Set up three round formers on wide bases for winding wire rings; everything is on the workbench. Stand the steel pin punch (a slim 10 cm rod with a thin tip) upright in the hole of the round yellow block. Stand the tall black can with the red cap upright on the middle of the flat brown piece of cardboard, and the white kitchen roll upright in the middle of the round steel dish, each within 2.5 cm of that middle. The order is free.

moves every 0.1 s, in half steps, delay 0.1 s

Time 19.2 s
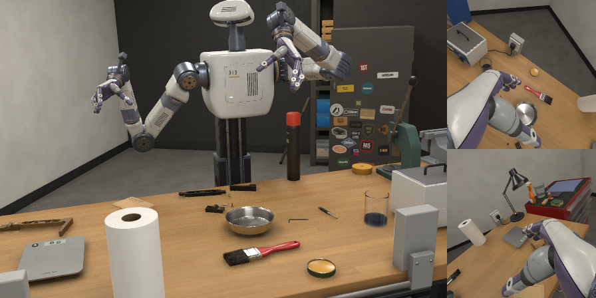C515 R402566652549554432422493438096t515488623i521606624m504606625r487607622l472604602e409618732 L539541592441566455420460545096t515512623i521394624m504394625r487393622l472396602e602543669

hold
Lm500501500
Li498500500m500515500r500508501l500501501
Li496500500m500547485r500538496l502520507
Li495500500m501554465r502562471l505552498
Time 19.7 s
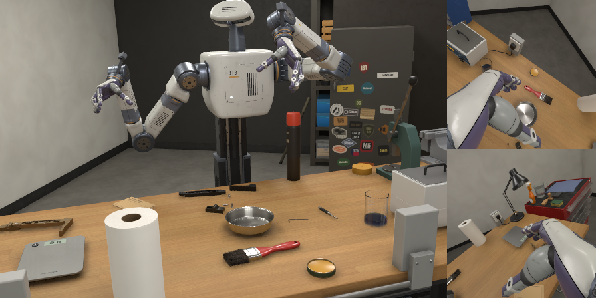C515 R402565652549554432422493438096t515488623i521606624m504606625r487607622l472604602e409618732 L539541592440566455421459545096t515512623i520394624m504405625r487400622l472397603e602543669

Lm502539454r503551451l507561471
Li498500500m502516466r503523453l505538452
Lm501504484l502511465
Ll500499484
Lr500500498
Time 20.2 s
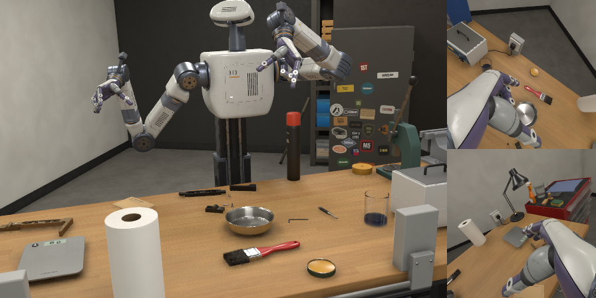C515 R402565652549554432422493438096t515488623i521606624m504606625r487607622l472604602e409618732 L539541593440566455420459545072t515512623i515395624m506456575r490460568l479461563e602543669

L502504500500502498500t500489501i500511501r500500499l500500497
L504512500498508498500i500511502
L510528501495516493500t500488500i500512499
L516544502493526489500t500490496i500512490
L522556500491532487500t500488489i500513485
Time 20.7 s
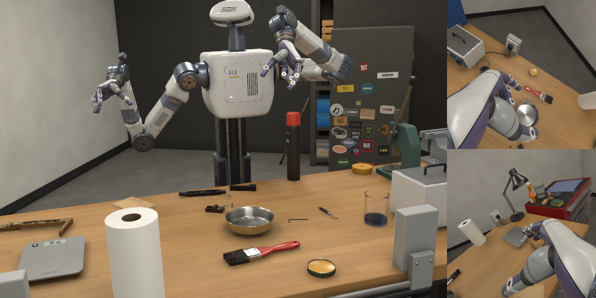C515 R402565652549554432422493438096t515488623i521606624m504606625r487607622l472604602e409618732 L540544593440567458423463552051t515499624i515410624m506456575r490460566l478461559e604545669

L524562501491536487500t501488484i501511485
L524562501492538485500t501490487i501510492
L522562502492538485500t501488493i501510497
L522562502490538485500t501490497i501505499e541538527
L522564502490538485500t500496499i501505500e541534529
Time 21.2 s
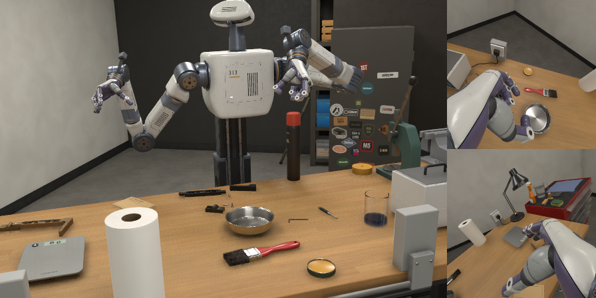C515 R402565652549554432422493438096t515488623i521606624m504606625r487607622l472604602e409618732 L545559594437573472439476575021t517479607i517429608m506456575r490460566l478461559e615556674

L522562502490538485500
L522562502492536485500t500501500i500503500
L522560502490536485500t500498500
L522562500490536485500t501497500
L520562502489538487500t500500499i500501500
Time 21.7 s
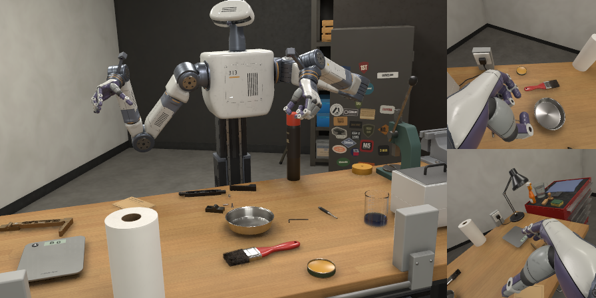C515 R402565652549554432422493438096t515488623i521606624m504606625r487607622l472604602e409618732 L551575595441579485463490593016t517476607i517433608m506456574r490460566l478461559e623565681

L520562502491538487500t500498499i501504499m500500499r500500499
L522562502492538485500t500498500i500501500m500501500
L522562500490536485500t500498500i500502499m500500499
L520562502490536485500t500499501i499498501m500500501
L520564502490536485500r500500501
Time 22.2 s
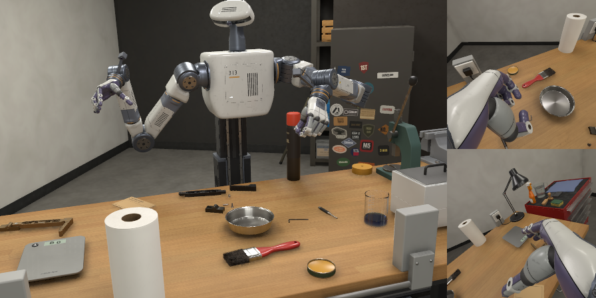C515 R402565652549554432422493438096t515488623i521606624m504606625r487607622l472604602e409618732 L556590595448585496493501600012t517473606i518435607m506457574r490460566l478461559e627572686

L520562502492538485500
L522562502492538485500e503514508
L520562502490538485500
L520562502490536485500
L520562504490538485500
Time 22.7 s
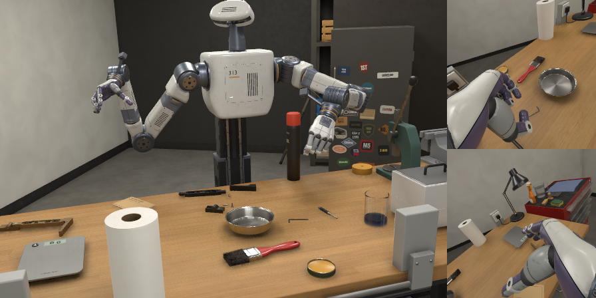C515 R402565652549554432422493438096t515488623i521606624m504606625r487607622l472604602e409618732 L561606596459591504525507596012t517473607i517433608m506457575r490460566l478461559e628577689

L520562504490538485500
L520562504490538485500
L520564504490538483500
L520562504490538483500
L520562504490536485500
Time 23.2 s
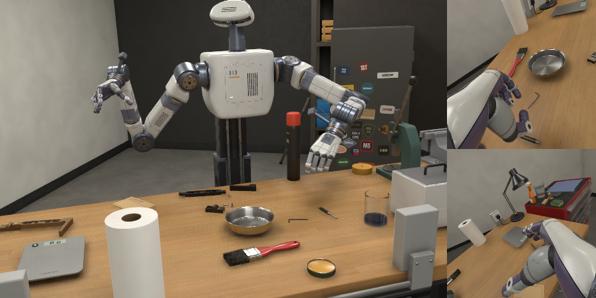C515 R402565652549554432422493438096t515488623i521606624m504606625r487607622l472604602e409618732 L566620597472596507553509585012t517473607i517433608m506457575r490460566l478461559e625582689

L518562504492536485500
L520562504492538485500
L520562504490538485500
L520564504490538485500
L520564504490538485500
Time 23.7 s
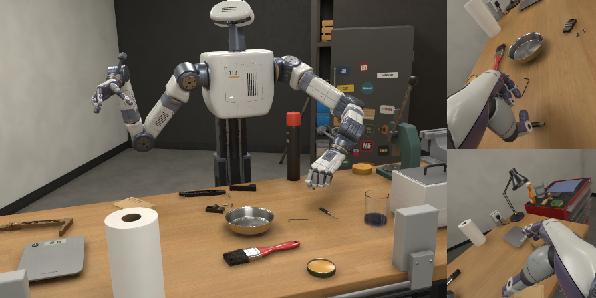C515 R402565652549554432422493438096t515488623i521606624m504606625r487607622l472604602e409618732 L572636599488599505579506561012t517473607i517433608m506457575r490460566l478461559e620587687

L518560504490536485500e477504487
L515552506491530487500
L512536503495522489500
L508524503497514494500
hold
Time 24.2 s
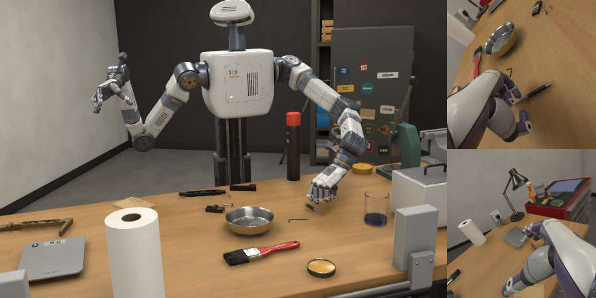C515 R402565652549554432422493438096t515488623i521606624m504606625r487607622l472604602e409618732 L576648599499600501592501540012t517473607i517433608m506457575r490460566l478461559e615589684

hold
hold
L489500509
L476500519500502500500
L455500539500506500500
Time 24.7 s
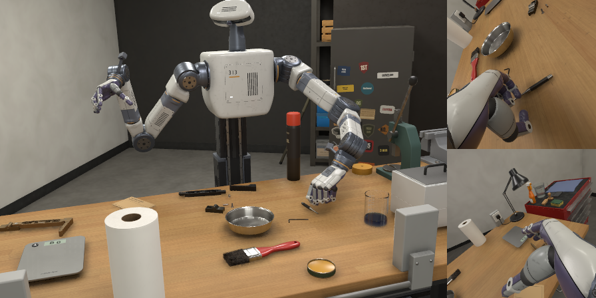C515 R402565652549554432422493438096t515488623i521606624m504606625r487607622l472604602e409618732 L575650600500600500593500537012t517473607i517433608m506457575r490460566l478461559e615589684

L444498550500508500500
L447500546
L462500532500504500500
L480500516
hold
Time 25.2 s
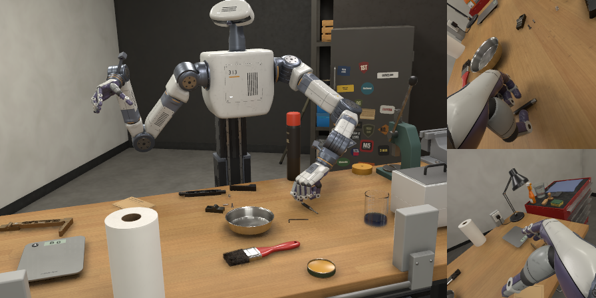C515 R402565652549554432422493438096t515488623i521606624m504606625r487607622l472604602e409618732 L565649610500600499594500533012t517473607i517433608m506457575r490460566l478461559e619592689

hold
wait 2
L500502500
L500506500
L500510500
L500512500
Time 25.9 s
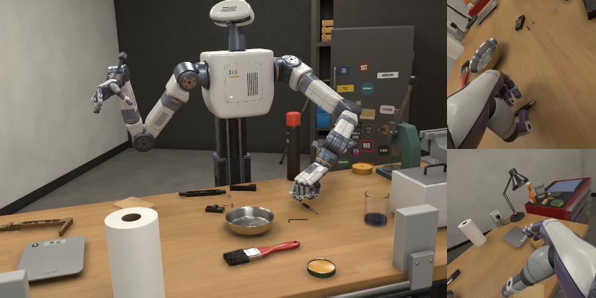C515 R402565652549554432422493438096t515488623i521606624m504606625r487607622l472604602e409618732 L564650610500600500595500533012t517473607i517433608m506457575r490460566l478461559e619593689

L500512500
L500512500
L500512500
L500512500
L500512500
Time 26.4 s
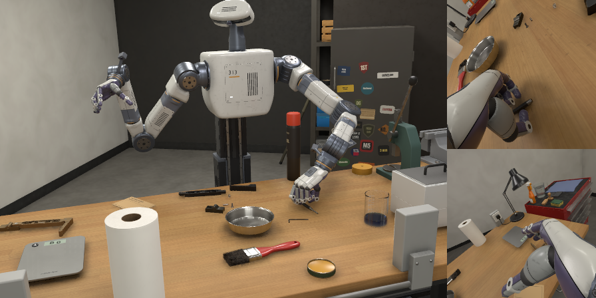C515 R402565652549554432422493438096t515488623i521606624m504606625r487607622l472604602e409618732 L564653610500600500595500533012t517473607i517433608m506457575r490460566l478461559e618594690

L500512500
L500512500
L500512500
L500500500
hold
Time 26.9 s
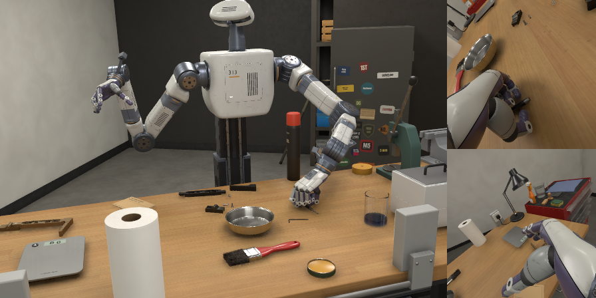C515 R402565652549554432422493438096t515488623i521606624m504606625r487607622l472604602e409618732 L564655610500600499595500533012t517473607i517434607m506457575r490460566l478461559e617595690

hold
hold
hold
hold
Lt500497500i500503500
Lt501495500i501505500
